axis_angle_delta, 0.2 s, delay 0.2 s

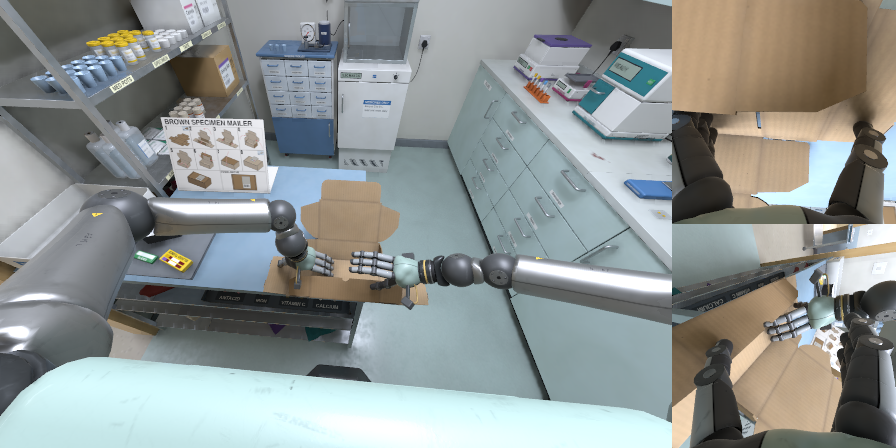R 412 -59 960, 9 88 -47, 6 46 88, 126, tips 0 -72 146, 23 74 147, 0 74 147, -23 74 147. L 480 137 851, 21 -3 -98, 1 100 -3, 126, tips 0 90 136, 23 -89 138, 0 -87 139, -23 -87 139. Base. Head 5 52. Camera 127 5 1549, 62 5 -78, 8 -100 0

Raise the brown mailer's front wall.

right position: -4.6 -0.7 1.5; rotation: 0.91 -0.19 -0.37 6.5; thumb: 0.0 -0.3 -0.1; index: 0.0 0.0 0.0; middle: 0.0 0.0 0.0; ring: 0.0 0.0 0.0
left position: -0.1 0.1 -1.1; rotation: 0.61 -0.32 -0.73 0.7; thumb: 0.0 -0.6 0.3; index: 0.0 1.2 0.6; middle: 0.0 0.0 0.0; ring: 0.0 0.0 0.0
base: 0.0 0.0 0.0
head: -0.2 -0.1
